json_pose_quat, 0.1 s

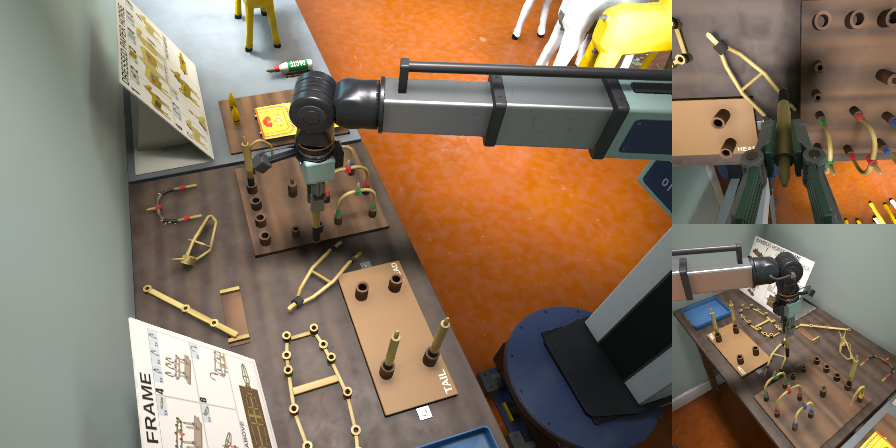R 728 -275 179, 0 -1 -100, 0 -100 1, 14. Base. Camera 884 317 884, -20 -59 -79, -96 29 3
{"arm": {"position": [0.728, -0.275, 0.179], "rotation": [0.003, 1.000, 0.000, -0.001], "gripper": 0.014}, "base": [0.000, 0.000, 0.000]}

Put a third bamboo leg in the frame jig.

{"arm": {"position": [0.695, -0.213, 0.182], "rotation": [0.001, 1.000, -0.001, -0.002], "gripper": 0.000}}
